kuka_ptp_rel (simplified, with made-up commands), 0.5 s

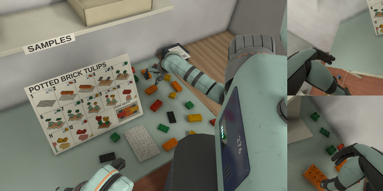R joints -14 16 34 103 40 -72 25, 279 -548 835, 0 0 -100, 80 -59 0, 45, tips 13 10 105, 20 68 105, 5 68 105. L joints 40 37 -39 135 82 -142 120, 386 122 1060, 0 0 -100, -100 0 0, 81, tips 13 10 103, 18 -89 104, 3 -90 105. Torso joints 357. Base. Camera 226 253 1630, 7 -66 -75, -99 -16 4

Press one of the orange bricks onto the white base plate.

R: PTP_REL {A1 0.78, A2 -0.99, A3 -0.45, A4 -4.23, A5 -3.19, A6 4.73, A7 -0.93}
